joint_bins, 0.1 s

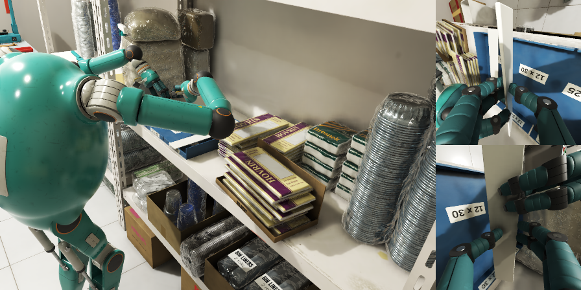R joints 57 68 -39 110 99 -50 -26, 508 -125 981, 28 72 -63, 23 59 78, 23, tips 0 -18 144, 12 23 146, -12 20 146. L joints 74 32 -44 100 81 -73 -32, 458 -93 983, 2 -66 -75, 24 73 -64, 0, tips 0 7 144, 12 -7 146, -12 -7 146. Torso joints 464. Base. Camera -595 -968 1564, 75 43 -50, 52 -85 5

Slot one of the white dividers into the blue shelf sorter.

129 128 128 128 128 127 128 46 128 128 128 128 128 129 128 128 128 128 128 128 128 128 128 128 0 128 128 128 128 128 128 128 128 128 128 128 128 128
